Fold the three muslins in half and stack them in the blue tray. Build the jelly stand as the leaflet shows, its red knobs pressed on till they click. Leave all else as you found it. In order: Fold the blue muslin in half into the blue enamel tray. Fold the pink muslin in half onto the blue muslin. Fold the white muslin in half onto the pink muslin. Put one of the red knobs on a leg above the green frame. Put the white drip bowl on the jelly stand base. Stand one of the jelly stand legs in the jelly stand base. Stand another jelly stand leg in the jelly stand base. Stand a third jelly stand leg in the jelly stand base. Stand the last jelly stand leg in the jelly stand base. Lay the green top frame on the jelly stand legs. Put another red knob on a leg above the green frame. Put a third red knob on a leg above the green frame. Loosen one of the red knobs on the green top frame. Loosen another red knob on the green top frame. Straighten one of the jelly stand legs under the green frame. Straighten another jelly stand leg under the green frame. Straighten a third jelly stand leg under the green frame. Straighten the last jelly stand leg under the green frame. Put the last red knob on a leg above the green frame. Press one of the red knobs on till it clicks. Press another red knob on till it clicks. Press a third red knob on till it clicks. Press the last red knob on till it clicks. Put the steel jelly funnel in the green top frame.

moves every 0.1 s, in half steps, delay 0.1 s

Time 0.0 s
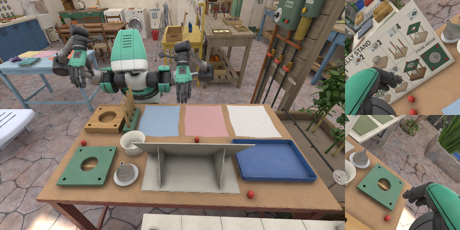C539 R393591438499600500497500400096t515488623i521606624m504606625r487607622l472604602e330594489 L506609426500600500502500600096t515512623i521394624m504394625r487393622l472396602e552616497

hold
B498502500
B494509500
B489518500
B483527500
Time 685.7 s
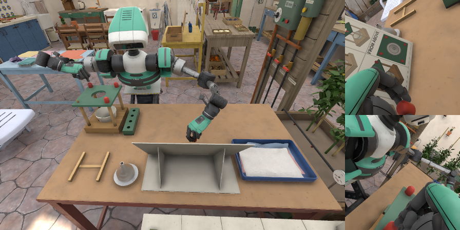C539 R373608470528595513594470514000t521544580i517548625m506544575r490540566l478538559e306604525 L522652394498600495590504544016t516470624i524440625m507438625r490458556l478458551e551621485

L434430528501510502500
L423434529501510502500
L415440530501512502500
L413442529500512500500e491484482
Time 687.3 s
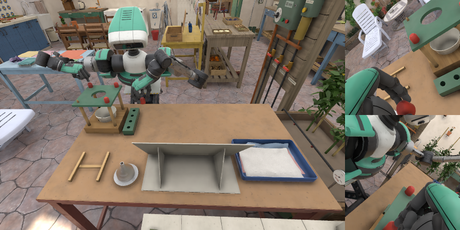C539 R373608470528595513594470514000t521544580i517548625m506544575r490540566l478538559e306604525 L459606415497600496599504513016t516470624i524440625m507438625r490458556l478458551e533609464

L409472520500510500500
L408480518501510502500
L408486518499510503500
L408494518498510501500e445482478
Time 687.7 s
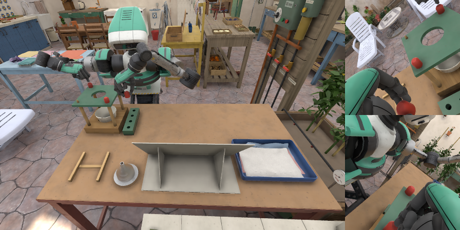C539 R373608470528595513594470514000t521544580i517548625m506544575r490540566l478538559e306604525 L441600420497600497600504506016t516470624i524440625m507438625r490458556l478458551e521604457

L407496519498508501500
L406498517500508500500
L403502516501506502500
L401504515500506500500
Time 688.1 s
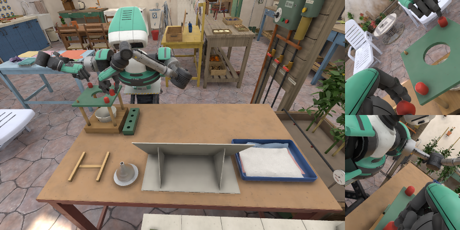C539 R373608470528595513594470514000t521544580i517548625m506544575r490540566l478538559e306604525 L419600424496600497600503499016t516470624i524440625m507438625r490458556l478458551e504600452

L401504515498506501500
L401502515498506501500
L403504516499506503500e429480499
L405506515499506503500e429478504
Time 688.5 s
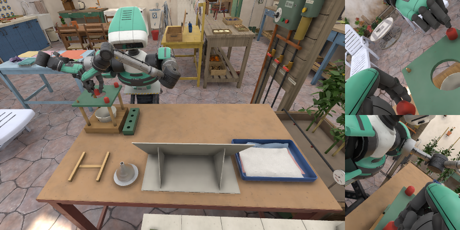C539 R373608470528595513594470514000t521544580i517548625m506544575r490540566l478538559e306604525 L399601427497600497600503494016t516470624i524440625m507438625r490458556l478458551e488597451

L409506514498506501500e431470509
L413508512500506500500e433462515
L422518509e451466517
L436528505e463472514
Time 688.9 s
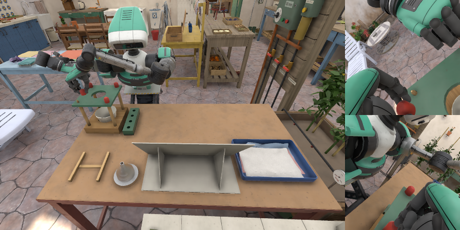C539 R373608470528595513594470514000t521544580i517548625m506544575r490540566l478538559e306604525 L383602430497600498599503490016t516470624i524440625m507438625r490458556l478458551e478592453

L455530505499500503500e478484509
L469522503e488486507
L485514501e497492503
hold
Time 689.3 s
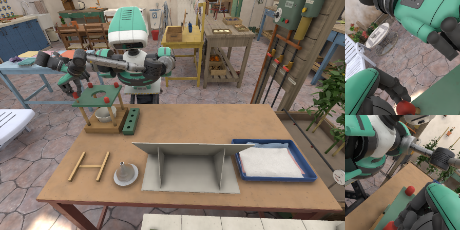C539 R373608470528595513594470514000t521544580i517548625m506544575r490540566l478538559e306604525 L371608431496600497599504490016t516470624i524440625m507438625r490458556l478458551e471587456

hold
hold
L500500500
hold
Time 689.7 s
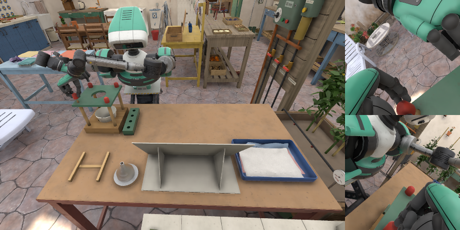C539 R373608470528595513594470514000t521544580i517548625m506544575r490540566l478538559e306604525 L371608431496600497599504490016t516470624i524440625m507438625r490458556l478458551e472587456

L501502502
L501504504501500502500e508494499
L501508504499500503500e515494499
L503510503499500503500e515490499
L501512504e513496499
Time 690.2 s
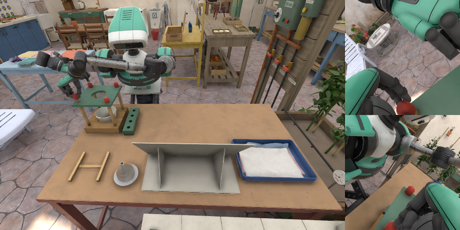C539 R373608470528595513594470514000t521544580i517548625m506544575r490540566l478538559e306604525 L371610432495600497599505490016t516470624i524440625m507438625r490458556l478458551e474586455

L500512500501500502500e506492500
L500514500e504496499
L502512499e504496499
L500510500e503492501
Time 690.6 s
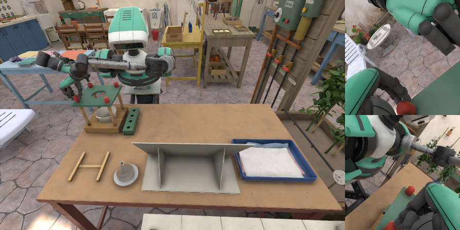C539 R373608470528595513594470514000t521544580i517548625m506544575r490540566l478538559e306604525 L371612432494600498599506490016t516470624i524440625m507438625r490458556l478458551e475585455

L501510502e503492501
L501506502e505492502
L502504499e503494501
L502502499
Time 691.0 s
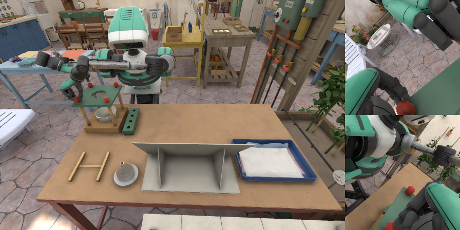C539 R373608470529595513594470514000t521544580i517548625m506544575r490540566l478538559e306604525 L371614432493600497599506490016t516470624i524440625m507438625r490458556l478458551e476584456

hold
hold
hold
Lt501490498i499505499m499506498
Lt499500500i500501500m500501500
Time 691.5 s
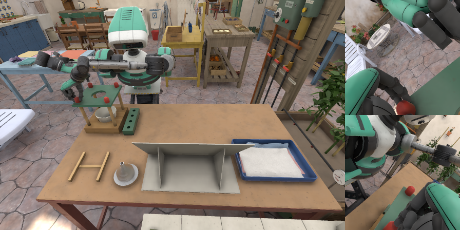C539 R373608470528595513594470514000t521544580i517548625m506544575r490540566l478538559e306604525 L371614432494600497599506490016t516470624i524440625m507438625r490458556l478458551e476584456

Lt500501500i500499500m500499500
Lt500501500i500498500m500498500
Lt500501500i500498500m500498500
Lt500502500i500497500m500497500
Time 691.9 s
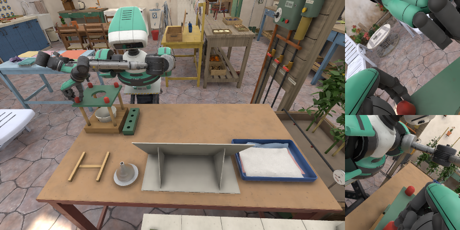C539 R373608470528595513594470514000t521544580i517548625m506544575r490540566l478538559e306604525 L372614432494600497599506490021t515472624i524437626m506435626r490458556l478458551e476584456

Lt500508500i500490500m500492500r500500503l500501503
Lt500509500i500488500m500490500r500501504
Lr500502507l501502506
Ll501501503
